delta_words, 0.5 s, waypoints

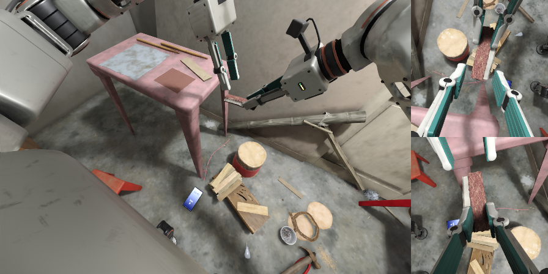R 138 292 311, -49 81 32, 54 0 84, 22. L 70 249 357, 36 91 -23, -54 0 -84, 45. Camera 1040, 0 85 53, 100 0 0

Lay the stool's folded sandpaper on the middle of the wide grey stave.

R right 0 close 2 L right 16 down 49 near 10 tipnear 3 cw 2 tipright 5 close 3
